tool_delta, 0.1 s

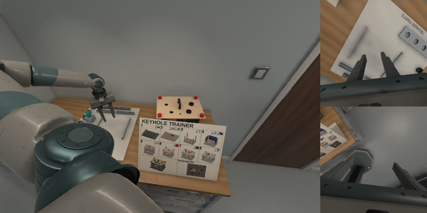R 463 220 23, 0 100 0, 68 0 -74, 128. L -327 578 555, 0 100 0, -79 0 -61, 47. Base. Head 47 41. Camera 722, 0 66 75, 100 0 0

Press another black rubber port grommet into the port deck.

R500500500500500500500 L458560522500500499500 B500500500
